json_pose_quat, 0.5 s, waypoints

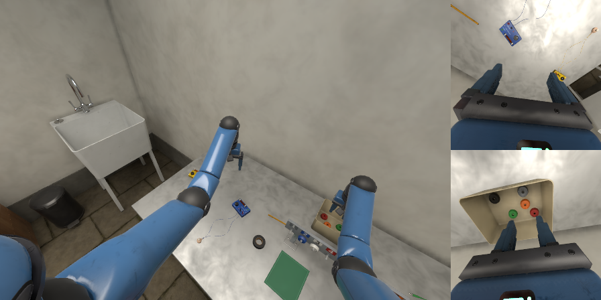R 603 -423 147, 8 -5 -100, 52 86 0, 43. L 681 93 287, 0 0 -100, 0 100 0, 94. Base. Camera 113 14 899, 73 12 -67, 17 -99 0
{"right": {"position": [0.603, -0.423, 0.147], "rotation": [0.047, 0.268, 0.962, -0.011], "gripper": 0.043}, "left": {"position": [0.681, 0.093, 0.287], "rotation": [0.000, 0.000, -1.000, 0.000], "gripper": 0.094}, "base": [0.000, 0.000, 0.000]}

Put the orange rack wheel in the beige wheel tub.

{"right": {"position": [0.604, -0.423, 0.179], "rotation": [0.044, 0.268, 0.962, -0.010]}, "left": {"position": [0.681, 0.093, 0.286]}}
